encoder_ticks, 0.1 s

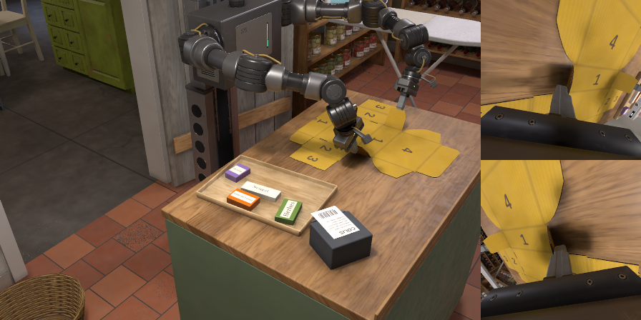R joints 96 21 -109 63 -53 34 -38, 661 -136 46, 0 50 -87, -1 -87 -50, 0. L joints 95 26 -106 61 -59 34 -47, 661 191 46, 0 -50 -87, -1 -87 50, 0. Torso joints 684. Base. Camera 1314 -1429 920, -56 63 -54, 76 65 -4
3143,2291,804,2768,1440,2430,1618,0,3129,2346,840,2742,1372,2435,1511,0,684,0,0,2048

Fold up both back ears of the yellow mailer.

3134,2227,822,2743,1440,2410,1659,0,3120,2293,867,2744,1376,2402,1564,0,684,0,0,2048
